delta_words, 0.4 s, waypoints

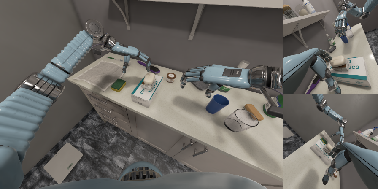R 234 294 282, 8 96 25, -85 -7 52, 92, tips 16 35 127, 25 143 128, 6 143 128, -11 143 123, -28 147 106. L -31 306 445, 3 100 -6, -99 2 -15, 108, tips 16 -23 127, 25 -155 127, 7 -155 128, -11 -156 122, -27 -153 106. Camera 1356, 0 76 65, 100 0 0

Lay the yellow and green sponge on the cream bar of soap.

R right 0 tipaway 0 open 1t500500501i500500500m500500500r500500500l500500500 L left 68 down 23 away 17 tipaway 2 ccw 25 tipleft 1t500500500i500500500m500501500r500500500l499497497
